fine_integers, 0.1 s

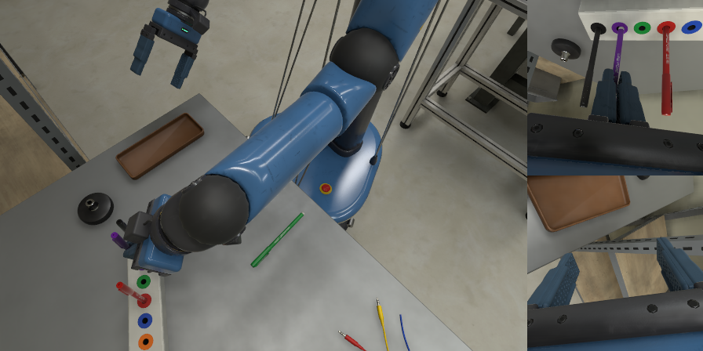R 506 -69 107, 72 25 -64, 67 -4 74, 94. L 706 268 130, 48 -41 -78, 64 77 0, 7. Camera 644 517 651, -29 -40 -87, -82 58 0
50576,-6913,10749,17214,18595,10437,9400,70553,26832,13013,8488,23325,-3022,705

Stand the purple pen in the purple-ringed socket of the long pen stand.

50576,-6903,10773,17213,18595,10438,9400,70782,26443,12876,8480,23322,-3016,543
